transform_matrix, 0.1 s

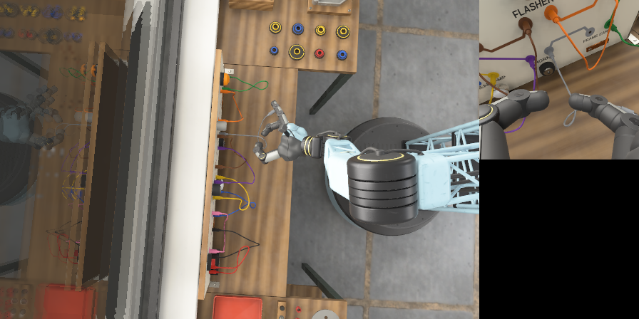R 720 -68 138, 77 -18 -62, -41 -88 -25, 25, tips 0 -25 158, 30 125 157, 0 23 160, -30 123 159. Base. Camera 792 120 1467, 0 -9 -100, -100 -3 1
matrix: 0.498 -0.407 0.766 0.720 -0.443 -0.879 -0.180 -0.068 0.746 -0.249 -0.617 0.138; gripper: 0.025; thumb: 0.000 -0.025 0.158; index: 0.030 0.125 0.157; middle: 0.000 0.023 0.160; ring: -0.030 0.123 0.159
base: 0.000 0.000 0.000

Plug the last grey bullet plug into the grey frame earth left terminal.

matrix: 0.448 -0.564 0.693 0.711 -0.499 -0.801 -0.330 -0.078 0.742 -0.198 -0.641 0.131; index: 0.030 0.124 0.157; ring: -0.030 0.125 0.157
